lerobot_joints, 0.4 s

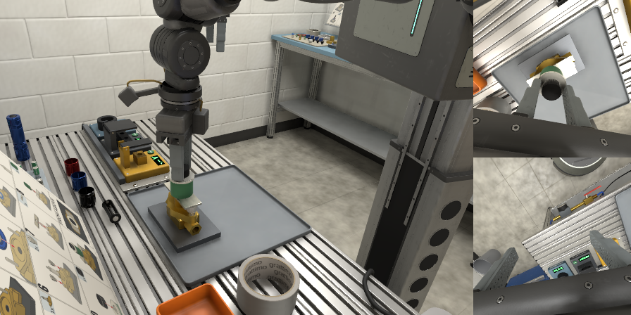R joints -39 139 36 130 -56 18 167, 412 -330 1129, 0 0 -100, 0 100 0, 110. L joints 98 8 -113 80 -70 11 -44, 572 94 994, 0 -1 -100, -44 -90 1, 35. Torso joints 825. Base. Camera 656 652 1325, -28 -83 -48, -96 29 6
{"right_j1.pos": -39.1, "right_j2.pos": 138.8, "right_j3.pos": 36.4, "right_j4.pos": 130.3, "right_j5.pos": -55.8, "right_j6.pos": 18.3, "right_j7.pos": 167.0, "right_grip.pos": 100, "left_j1.pos": 97.8, "left_j2.pos": 8.1, "left_j3.pos": -112.6, "left_j4.pos": 79.7, "left_j5.pos": -69.8, "left_j6.pos": 11.5, "left_j7.pos": -44.2, "left_grip.pos": 31, "t1.pos": 825.4, "forward.pos": 0.0, "left.pos": 0.0, "turn_left.pos": 0.0}

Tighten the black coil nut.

{"right_j1.pos": -39.1, "right_j2.pos": 138.8, "right_j3.pos": 36.4, "right_j4.pos": 130.3, "right_j5.pos": -55.8, "right_j6.pos": 18.2, "right_j7.pos": 167.0, "right_grip.pos": 100, "left_j1.pos": 97.7, "left_j2.pos": 8.2, "left_j3.pos": -112.4, "left_j4.pos": 80.1, "left_j5.pos": -70.0, "left_j6.pos": 10.9, "left_j7.pos": 11.1, "left_grip.pos": 31, "t1.pos": 825.6, "forward.pos": 0.2, "left.pos": 0.0, "turn_left.pos": 0.0}
